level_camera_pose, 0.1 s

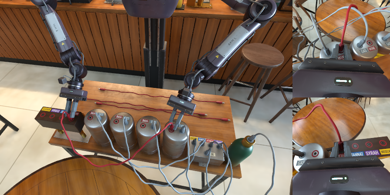R -374 632 419, -18 57 -80, -97 0 22, 15. L 89 623 347, -42 56 -71, -86 0 51, 15. Base. Camera 859, -3 78 63, 100 3 0
R406658355482557420403500522015 L522656337458556429414500551015 B500500500

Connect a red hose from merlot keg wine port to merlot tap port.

R407661355482557420402500522000 L523658338458558430414500551000
